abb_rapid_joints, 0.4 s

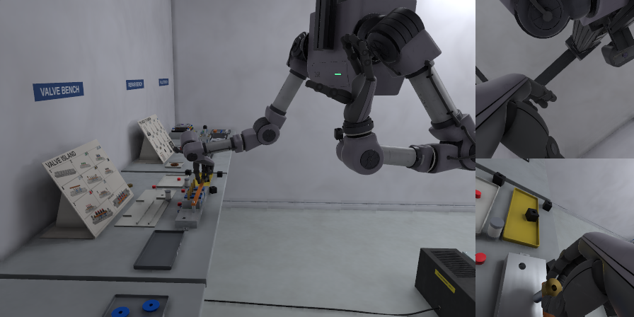R joints 16 15 63 -15 -103 127, 395 -497 85, 1 -1 -100, -70 -71 0, 19, tips 14 29 124, 22 63 125, 5 63 125, -12 42 56, -28 40 51. L joints -40 11 137 7 69 5, 244 278 573, 76 -17 62, 61 -13 -78, 96, tips 15 12 123, 26 -105 124, 5 -106 125, -16 -106 122, -40 -102 103. Torso joints 668. Base. Camera 634 948 545, -26 -93 -24, -96 27 1
T_ROB_R: MoveAbsJ [16.2,15.1,63.2,-14.9,-102.8,127.2], vmax, fine, tool0;
T_ROB_R: g_MoveTo 18.8;
T_ROB_R: Set_thumb [14.3,29.4,124.0];
T_ROB_R: Set_index [21.9,63.0,125.0];
T_ROB_R: Set_middle [5.0,63.5,125.1];
T_ROB_R: Set_ring [-11.7,42.1,56.0];
T_ROB_R: Set_little [-27.7,39.8,51.2];
T_ROB_L: MoveAbsJ [-40.1,11.3,137.4,7.3,68.8,4.6], vmax, fine, tool0;
T_ROB_L: g_MoveTo 96.0;
T_ROB_L: Set_thumb [15.0,12.0,123.1];
T_ROB_L: Set_index [25.9,-105.5,124.4];
T_ROB_L: Set_middle [5.0,-106.2,125.3];
T_ROB_L: Set_ring [-16.1,-106.3,121.7];
T_ROB_L: Set_little [-39.7,-102.1,103.2];
Set_torso [668.3];
Set_base [0.0,0.0,0.0];

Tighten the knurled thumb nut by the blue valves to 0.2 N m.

T_ROB_R: MoveAbsJ [30.8,19.1,42.1,6.0,-110.8,163.0], vmax, fine, tool0;
T_ROB_R: g_MoveTo 4.3;
T_ROB_R: Set_thumb [17.0,43.8,119.9];
T_ROB_R: Set_index [21.1,56.5,123.2];
T_ROB_R: Set_middle [5.0,57.4,122.8];
T_ROB_R: Set_ring [-11.5,41.4,56.4];
T_ROB_R: Set_little [-27.4,39.9,51.1];
T_ROB_L: Set_thumb [15.0,11.9,123.1];
T_ROB_L: Set_index [25.9,-105.4,124.4];
Set_base [0.0,0.1,0.0];
